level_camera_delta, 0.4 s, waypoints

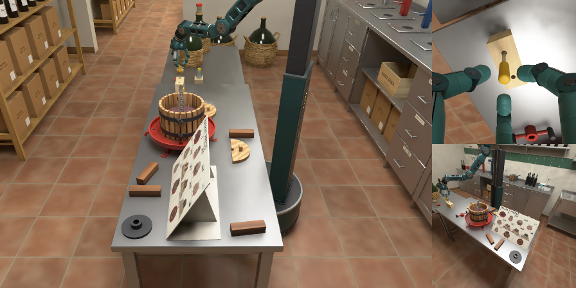R -205 810 2034, 1 100 2, 65 1 -76, 36, tips 0 -26 152, 22 13 152, -23 13 153. Base. Camera 982, 1 57 82, 100 -2 0

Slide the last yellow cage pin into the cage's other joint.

R500516500500500500500t500500500i500500500m500500500 B500500500
